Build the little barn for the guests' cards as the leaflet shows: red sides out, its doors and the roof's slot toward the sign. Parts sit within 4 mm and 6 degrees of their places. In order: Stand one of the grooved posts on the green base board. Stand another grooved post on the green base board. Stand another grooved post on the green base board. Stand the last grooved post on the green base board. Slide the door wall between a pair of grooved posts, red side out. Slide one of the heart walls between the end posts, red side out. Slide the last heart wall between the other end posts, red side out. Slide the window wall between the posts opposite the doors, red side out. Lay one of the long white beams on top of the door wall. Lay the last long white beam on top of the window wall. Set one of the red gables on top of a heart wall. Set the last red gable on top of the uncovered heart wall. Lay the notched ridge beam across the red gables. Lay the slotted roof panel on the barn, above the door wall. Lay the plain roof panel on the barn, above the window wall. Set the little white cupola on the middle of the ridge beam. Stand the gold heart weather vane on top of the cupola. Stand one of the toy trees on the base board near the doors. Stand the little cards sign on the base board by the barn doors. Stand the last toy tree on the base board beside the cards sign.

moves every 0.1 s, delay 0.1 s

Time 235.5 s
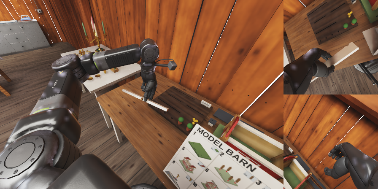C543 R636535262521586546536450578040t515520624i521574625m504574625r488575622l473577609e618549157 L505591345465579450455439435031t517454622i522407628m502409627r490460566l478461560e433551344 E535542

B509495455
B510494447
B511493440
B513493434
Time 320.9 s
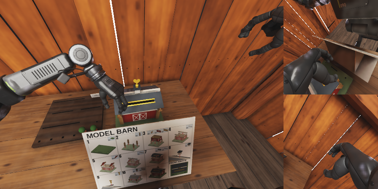C548 R587534340488586549480450584051t515514624i524580625m506580625r490540566l478539560e638551251 L472592319497599486407502536048t515485624i524421626m506422625r490460566l478461560e389558290 E496546

B501510424
B500509429
B500509433
B500508442
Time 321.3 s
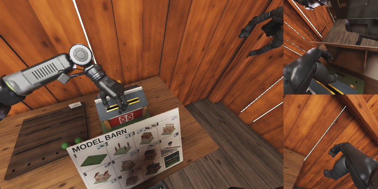C548 R587534340488586549480450584051t515514624i524580625m506580625r490540566l478539560e638551251 L472592319497599486407502536048t515485624i524421626m506422625r490460566l478461560e390558291 E496546

B500506450
B500505459
B500504470
B500503481
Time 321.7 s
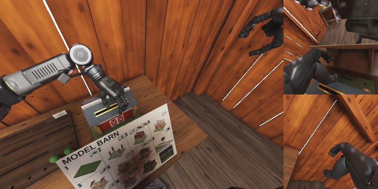C548 R587534340488586549480449584051t515514624i524580625m506580625r490540566l478539560e638551249 L472591319497599486407502536048t515485624i524421626m506422625r490460566l478461560e390558292 E496546

hold
hold
hold
hold
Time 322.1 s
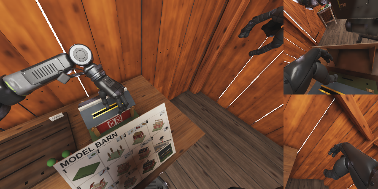C548 R587534340488586549480450584051t515514624i524580625m506580625r490540566l478539560e638551247 L472592319497599486407502536048t515485624i524421626m506422625r490460566l478461560e391558293 E496546

hold
hold
L493501496500504500500
L485504493499510500500
L474509487499518501500
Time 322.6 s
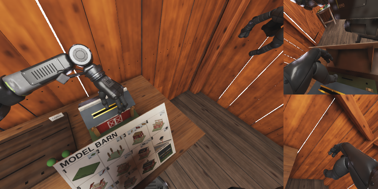C548 R587534340488586549480450584051t515514624i524580625m506580625r490540566l478539560e638551247 L470592317496599486409502541048t515485624i524421626m506422625r490460566l478461560e390558293 E496546

L465512483499524502500
L459514479499529502500
L456515477498531502500e491505490
L455516476498532502500e490503489
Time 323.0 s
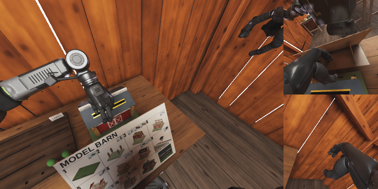C548 R587534340488586549480450584051t515514624i524580625m506580625r490540566l478539560e638551247 L455598310489599487430501571048t515485624i524421626m506422625r490460566l478461560e387561289 E496546

L455517476498532503500e487496487
L456517476499532503500e488487488
L456519476500532503500e485479485
L456524476500531503500e487480485
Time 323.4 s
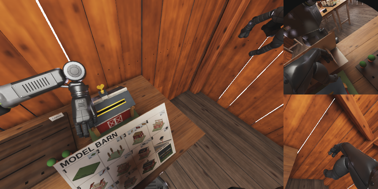C548 R587534340488586549480450584051t515514624i524580625m506580625r490540566l478539560e638551247 L440604302482598492461501592048t515485624i524421626m506422625r490460566l478461560e383559285 E496546

L456531476500531503500e486483483
L458536477500530503500e487491483
L459540478500528503500e490495485
L465540481500524502500e492500487
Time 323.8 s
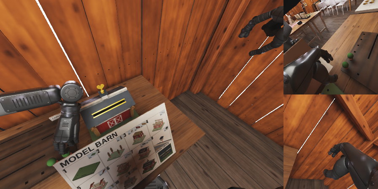C548 R587534340488586549480450584051t515514624i524580625m506580625r490540566l478539560e638551247 L422617293476597501502500600048t515485624i524421626m506422625r490460566l478461560e377552279 E496546

L473537485500520501500
L483528490500513501500
L491518495500506501500
L497508499
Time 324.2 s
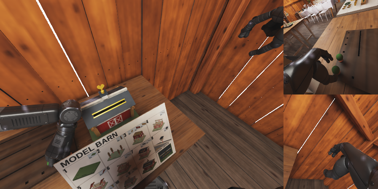C548 R587534340488586549480450584051t515514624i524580625m506580625r490540566l478539560e638551247 L413631288475597507527500596048t515485624i524421626m506422625r490460566l478461560e375555274 E496546

L499502500500500500500
L500500500
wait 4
L500500501
hold
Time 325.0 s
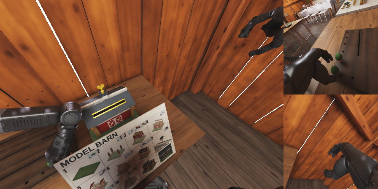C548 R587534340488586549480450584051t515514624i524580625m506580625r490540566l478539560e638551247 L412632288475597507527500596048t515485624i524421626m506422625r490460566l478461560e375555274 E496546

hold
hold
L499503501
L499508501
L500515501
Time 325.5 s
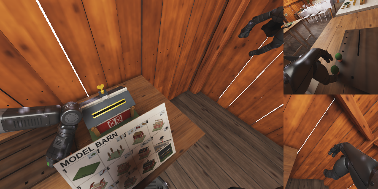C548 R587534340488586549480450584051t515514624i524580625m506580625r490540566l478539560e638551247 L412633288475597507527500596048t515485624i524421626m506422625r490460566l478461560e375556275 E496546

L500521501
L499525501501501500500
L499526500
L499522500
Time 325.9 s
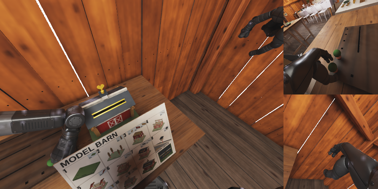C548 R587534340488586549480450584051t515514624i524580625m506580625r490540566l478539560e638551247 L413640288475597507527500596048t515485624i524421626m506422625r490460566l478461560e376559276 E496546

L500516500
L500508501
hold
hold
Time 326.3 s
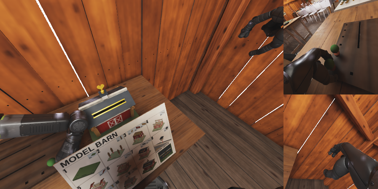C548 R587534340488586549480450584051t515514624i524580625m506580625r490540566l478539560e638551247 L413647288475597508527499596048t515485624i524421626m506422625r490460566l478461560e378563278 E496546

hold
Lt501488501i498504501m498504502
Lt501487500i499506500m498508498
Lt501487500i499509499m498508498
Lt501486499i500509499m499508498
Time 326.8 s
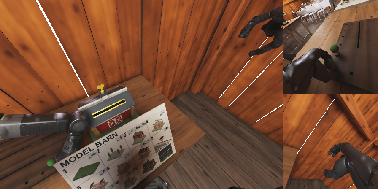C548 R587534340488586549480450584051t515514624i524580625m506580625r490540566l478539560e638551247 L413647288475597508527499596030t516473625i523427626m504428624r490460566l478461560e378563278 E496546

Lt501487498i500509498m500507498
Lt502487498i500508498m500507498
Lt502484496i499508498m500507498
Lt501484496i499508498m500506499
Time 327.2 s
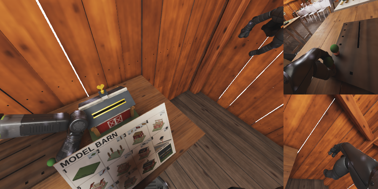C548 R587534340488586549480450584051t515514624i524580625m506580625r490540566l478539560e638551247 L413647288475597508527499596017t517466625i523433625m504435623r490460566l478461560e377563278 E496546

L499500499t500484495m500506498
Lt498484495m501507497
Lt497483495
Lm501506498
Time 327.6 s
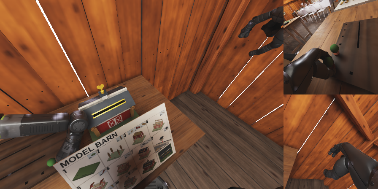C548 R587534340488586549480450584051t515514624i524580625m506580625r490540566l478539560e638551247 L412647288475597508527499596016t517466625i523433625m504436623r490460566l478461560e377563277 E496546

hold
L500498499
L500494499
L500487499
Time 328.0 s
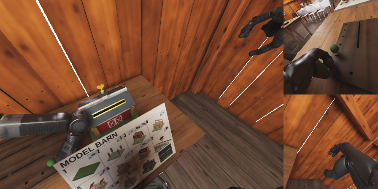C548 R587534340488586549480450584051t515514624i524580625m506580625r490540566l478539560e638551247 L413646288475597508527499596016t515466625i523433625m504436623r490460566l478461560e377562277 E496546

L500479499
L503476500499502500500
L510478502499505500500e503490507
L519486504500511500500e513494519
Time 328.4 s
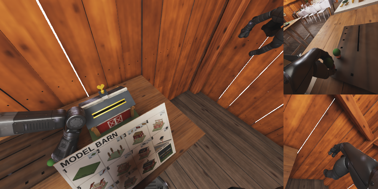C548 R587534340488586549480450584051t515514624i524580625m506580625r490540566l478539560e638551247 L414639288475597508529500596016t514465625i523433625m504435623r490460566l478461560e376560276 E496546

L529494505500517500500
L536500508499520500500
L541503510499519500500
L541503514500516500500
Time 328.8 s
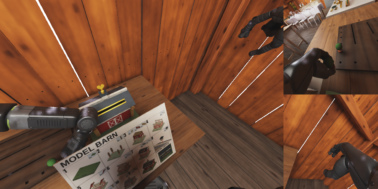C548 R587534340488586549480450584051t515514624i524580625m506580625r490540566l478539560e638551247 L428637292478597513553501585016t514465625i523433625m504435623r490460566l478461560e388560290 E496546

L540503518500510500500e540506533
L539502523500505500500e544495533
L539501526e543494529
L538501527e540498523
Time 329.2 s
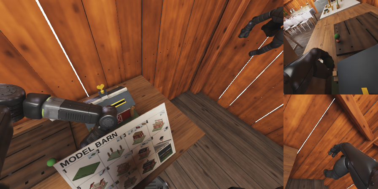C548 R587534340488586549480450584051t515514624i524580625m506580625r490540566l478539560e638551247 L444638300479596515560501580016t514465625i523433625m504435623r490460566l478461560e404560303 E496546

L538501527
L538501527e543498518
L539501527e546492517
L539500527
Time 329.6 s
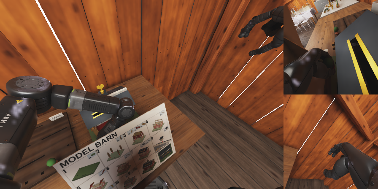C548 R586534340488586549480450584051t515514624i524580625m506580625r490540566l478539560e638551247 L458639309479597515560501580016t514465625i523433625m504435623r490460566l478461560e416561308 E496546

L538500527
L538501527
L538501527
L538501526
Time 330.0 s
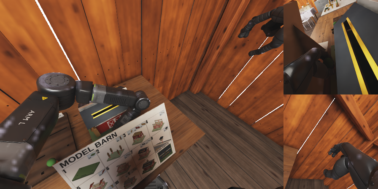C548 R586534340488586549480450584051t515514624i524580625m506580625r490540566l478539560e637551247 L475639322479597515560501580016t514465625i523433625m504435623r490460566l478461560e437562313 E496546

L536501525e539517498
L532501523501501499500e535521496
L527503521e533521494
L520503518e529516494
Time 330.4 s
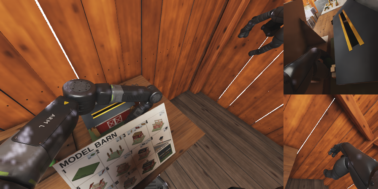C548 R586534340488586549480450584051t515514624i524580625m506580625r490540566l478539560e637550247 L488640332479597515560501580016t514465625i523433625m504435623r490460566l478461560e452569312 E496546

L513501512e522511495
L507500506e513506497
L503500502
hold
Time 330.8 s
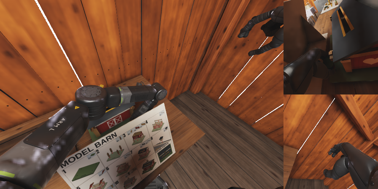C548 R586534340488586549480450584051t515514624i524580625m506580625r490540566l478539560e637550247 L493641335479597515561501580016t514465625i523433625m504435623r490460566l478461560e458572310 E496546

hold
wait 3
L498499499
hold
hold
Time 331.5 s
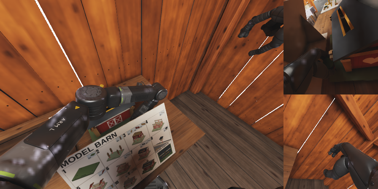C548 R586534340488586549480450584051t515514624i524580625m506580625r490540566l478539560e637550247 L493641335480597515561500579016t514465625i523433625m504435623r490460566l478461560e458572310 E496546

hold
L499500500499500500500
L500501501498500500500
L500503502498500500500
L500503502497499500500
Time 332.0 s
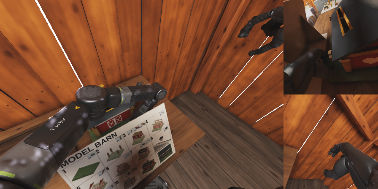C548 R586534340488586549480450584051t515514624i524580625m506580625r490540566l478539560e637550247 L493641335480597514561502579016t514465625i523433625m504435623r490460566l478461560e459573310 E496546

L500503501
L500503500499500500500
L499504499
L499504499
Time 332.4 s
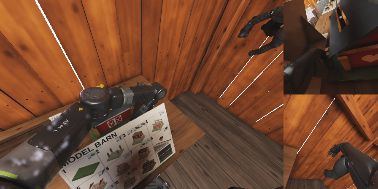C548 R586534340488586549480450584051t515514624i524580625m506580625r490540566l478539560e637550247 L493643336479597511560504580016t514465625i523433625m504435623r490460566l478461560e461574309 E496546

L499504499e503506498
L499504499e503509497
L499504499e503509497
L499505500
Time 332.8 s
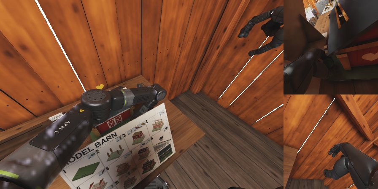C548 R586534340488586549480450584051t515514624i524580625m506580625r490540566l478539560e637550247 L493645336479597511560504580016t514465625i523433625m504435623r490460566l478461560e461576309 E496546

L499505500
L499505499
L499504499
hold
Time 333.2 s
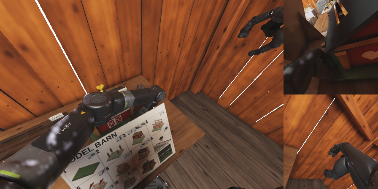C548 R586534340488586549480450584051t515514624i524580625m506580625r490540566l478539560e637550247 L493647336479597511560504580016t514465625i523433625m504435623r490460566l478461560e462578308 E496546

hold
Lt500487496i499505498m500505498
Lt500496499i500502500m500502500
Lt500501500i500499500m500499500
Lt500502500i500499500m500499500
Lt500502500i500498500m500498500
L500499499t500503500i500498500m500498500
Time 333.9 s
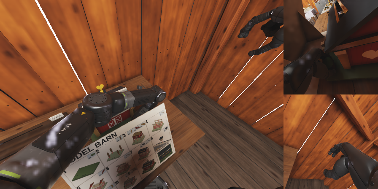C548 R586534340488586549480450584051t515514624i524580625m506580625r490540566l478539560e637550247 L493648336479597511560504580018t514467625i523432625m503434624r490460566l478461560e462578308 E496546

L500496499t500507499i500494500m500493500
L500491499t500519499i500488501m501487501
L499484499i500486501m502486502
L499479499t501512499i501491500m502491501
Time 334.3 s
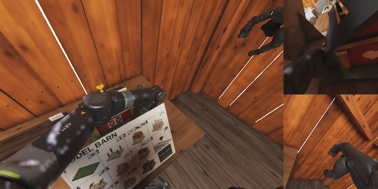C548 R586534340488586549480450584051t515514624i524580625m506580625r490540566l478539560e637550247 L493646336479597511560504580039t514478625i523423625m504424624r490460566l478461560e461577308 E496546

L499475498t501504500i501498500m502497501e496481507
L500473497t501500500i501502500m501502500e496476507
L498473494i500504500m501503500e492476507
L493475490i500504500e487480507
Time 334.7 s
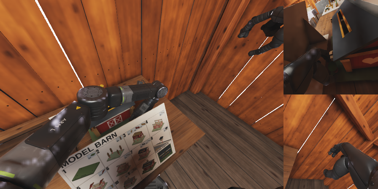C548 R586534340488586549480450584051t515514624i524580625m506580625r490540566l478539560e637550247 L493637335479597512560503580052t515485624i524418625m506419625r490460566l478461560e459571310 E496546

L482482485e474486506
L472489479500500500500e463490505
L463495473e457484504
L458497470501500500500e456474502
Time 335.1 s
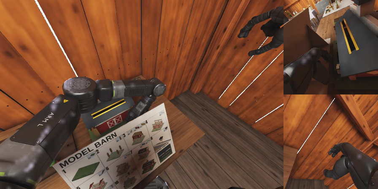C548 R586534340488586549480450584051t515514624i524580625m506580625r490540566l478539560e637550247 L486630328479597512561503579048t515485624i524422625m506421625r490460566l478461560e444563313 E496546

L455498469e456476499
L455500469e455487495
L456500469e458486493
L456499469500500500500e461481491
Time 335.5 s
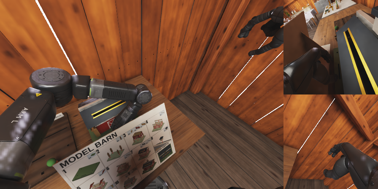C548 R586534340488586549480450584051t515514624i524580625m506580625r490540566l478539560e638551247 L469629316480597513561502579048t515485624i524422625m506421625r490460566l478461560e426555312 E496546

L456499469e462483489
L456500469500500500500e460490486
L456500469e459495483
L456499470501500500500e459494480
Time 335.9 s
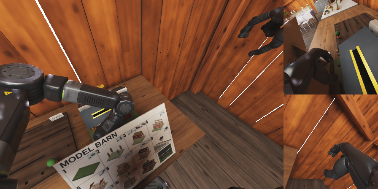C548 R586534340488586549480450584051t515514624i524580625m506580625r490540566l478539560e638551247 L454629306480597514561501579048t515485624i524422625m506421625r490460566l478461560e414550308 E496546

L456499470
L455499471501499500500
L454498478501496500500
L453498489502492499500e452498459
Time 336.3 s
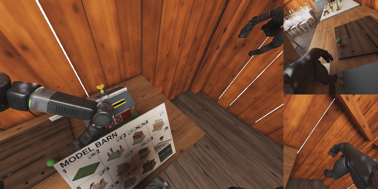C548 R587534340488586549480450584051t515514624i524580625m506580625r490540566l478539560e638551247 L434629293480597516560499580048t515485624i524422625m506421625r490460566l478461560e393548295 E496546

L450497503503486497500
L447496514504482496500
L445495522505479496500
L445495526505477495500
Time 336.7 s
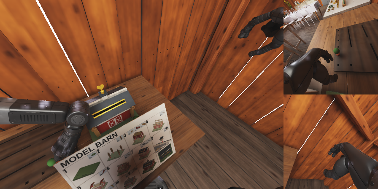C548 R587534340488586549480450584051t515514624i524580625m506580625r490540566l478539560e638551247 L414628295481597516543493590048t515485624i524422625m506421625r490460566l478461560e375547275 E496546

L449496530506477495500
L452499534506476495500
L457503539506474495500
L461506544507473494500e502501506
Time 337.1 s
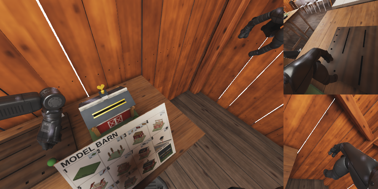C548 R587534340488586549480449584051t515514624i524580625m506580625r490540566l478539560e638551247 L397627305483597518515485598048t515485624i524422625m506421625r490460566l478461560e371547266 E496546

L464507548507473494500
L465508549507473494500
L466509548507473494500
L467510545507474495500
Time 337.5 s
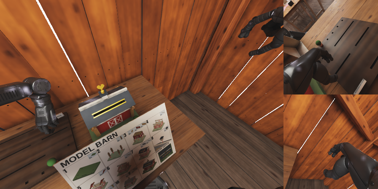C548 R587534340488586549480450584051t515514624i524580625m506580625r490540566l478539560e638551247 L382630323484597519477477595048t515485624i524422625m506421625r490460566l478461560e373549271 E496546

L473513537506478496500
L480516528505483497500
L489515516503491498500
L496511507
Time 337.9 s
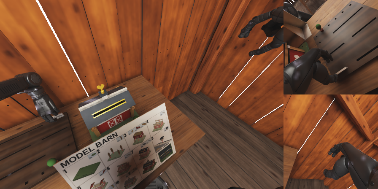C548 R587534340488586549480450584051t515514624i524580625m506580625r490540566l478539560e638551247 L370636339484596522446473580048t515485624i524422625m506421625r490460566l478461560e380557282 E496546

L499506501
hold
L500499499500499500500
hold
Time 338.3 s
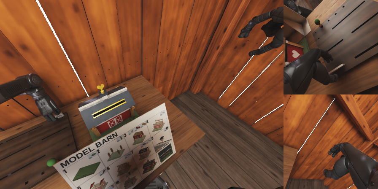C548 R587534340488586549480450584051t515514624i524580625m506580625r490540566l478539560e638551247 L369638340484596523445473579048t515485624i524422625m506421625r490460566l478461560e381558282 E496546

L500499500500500500500
L500501500m500501500
L500503500t500495500i500503500m500503500r500500499l501500499
L500508500t500498500i500502500m500502500r499500500l501500500e503502503
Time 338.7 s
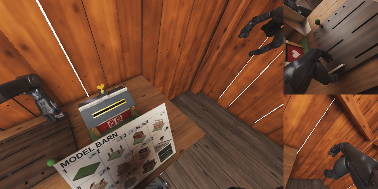C548 R587534340488586549480450584051t515514624i524580625m506580625r490540566l478539560e638551247 L369638340484596522445473579048t515485624i524422625m506421625r490460566l478461560e381558283 E496546

L500513500t500497500i500502500r500500499e504505503
L500515500t500490498i499506499m500505499r500500498l500500499e505506504
L500512500t500499500i500501500m500501500r501500500l500500501
L500508499t500492499i500505499m500505499r500500499l500500499
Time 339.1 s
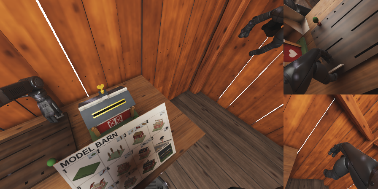C548 R587534340488586549480450584051t515514624i524580625m506580625r490540566l478539560e638551247 L369643340484596523445473579041t515480624i524425625m506424625r490460565l479461559e382560284 E496546

Lt500504501i500498501m500499501r500500501l500500501
Li500499500
Lr500500501
L500499500
